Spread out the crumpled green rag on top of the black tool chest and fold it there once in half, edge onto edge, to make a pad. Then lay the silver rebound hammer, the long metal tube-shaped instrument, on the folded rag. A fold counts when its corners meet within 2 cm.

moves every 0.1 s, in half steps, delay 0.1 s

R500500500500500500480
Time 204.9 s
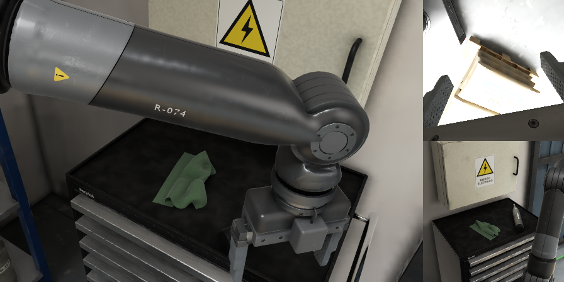C536 R529608330500600500596500526110e430535323

R495504514500508500500
R486512535500518500500
R478520556500528500500
R472526567500536500500
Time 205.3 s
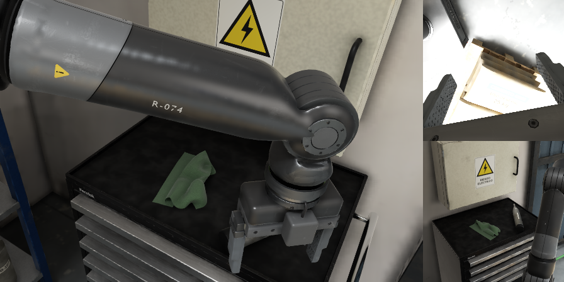C536 R527610334500600500598500518096e429535324

R468528575500540500500
R467526577500540500500
R469526577500540500500
R471528576500540500500
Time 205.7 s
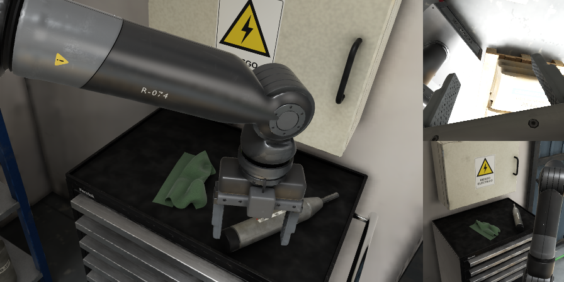C536 R520615350500600500600500490090e425534328

R469530577500540500500
R469528577502540499500
R469528577502540499500
R469528577500540500500
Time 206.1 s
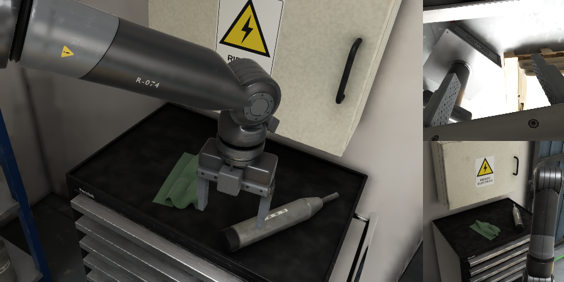C536 R515621364501600500594499465090e424534332

R469528577501540502500
R469528577500540500500
R471528576500542500500
R469528577500540500500
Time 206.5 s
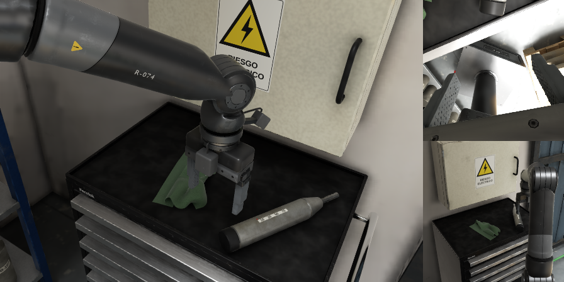C536 R508627379500600500580500440090e424534337

R468528575502540499500e509508525
R469528577502540499500e509508525
R470528574500542500500
R469528579500540500500
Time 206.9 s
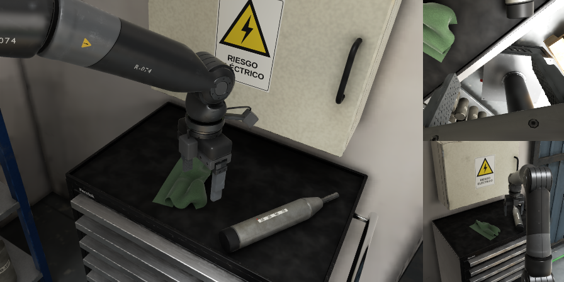C536 R501634397500600500556500417090e425536343

R469528577500540500500
R469528577500540500500
R469528577502540499500
R469528577502540499500
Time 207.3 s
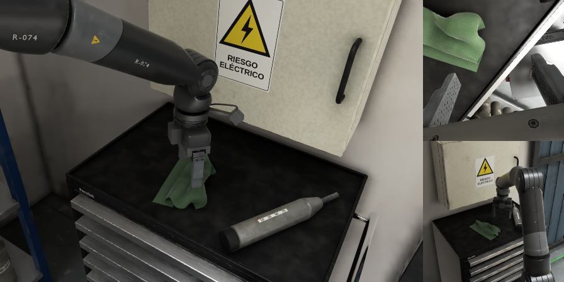C536 R495639411500600499533499406090e427539351

R471528576500542500500
R469528577500540500500
R468528575500540500500
R468528575502540499500
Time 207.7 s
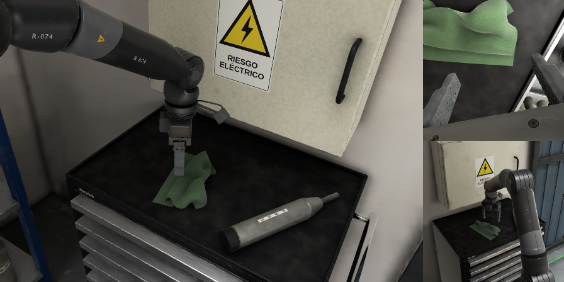C536 R488645429500600500501500400090e427543362

R472536574502540499500e505528550
R479546570500538500500
R493554552500530500500
R507556525500516500500
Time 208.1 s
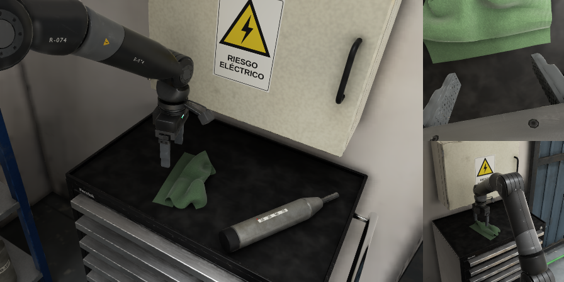C536 R483654444500600499473499404090e428549372

R512542505502506499500
hold
hold
hold
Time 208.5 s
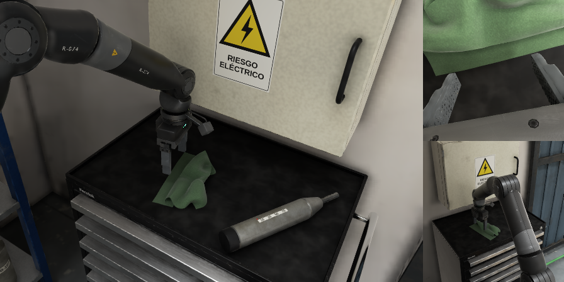C536 R485661446500600500469500405090e430553377

R500506500
R502530499
R501556498
R501564498
R500554500
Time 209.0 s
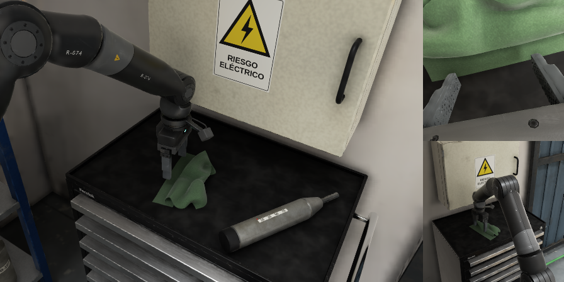C536 R485667446500600500469500405090e431555379

R500532500
hold
hold
R491508506
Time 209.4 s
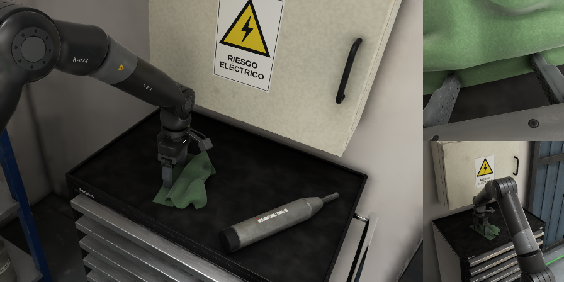C536 R485673446500600500469500405090e433557381

R483506515
R469506531500502500500
R456506545500504500500
R440506561500506500500
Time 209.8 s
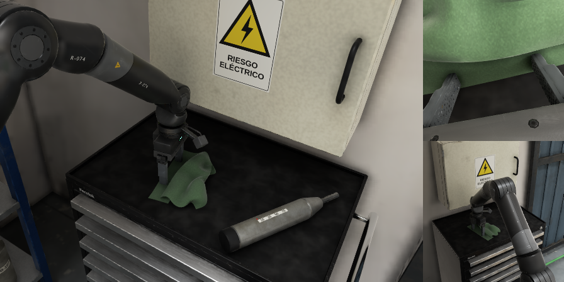C536 R481672450500600500468500405090e431558383

R430506570500506500500e474516534
R425506576500506500500
R428506573500508500500
R438506562
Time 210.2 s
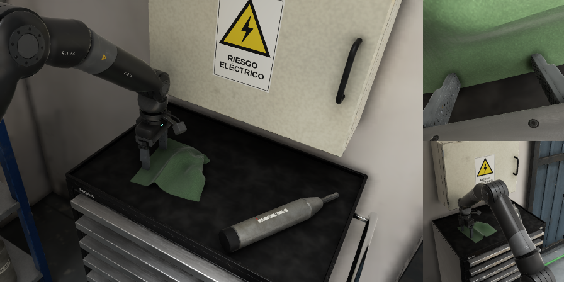C536 R468672464501600500464500407090e426561389

R454506545501504502500
R473506524
R488506509
hold
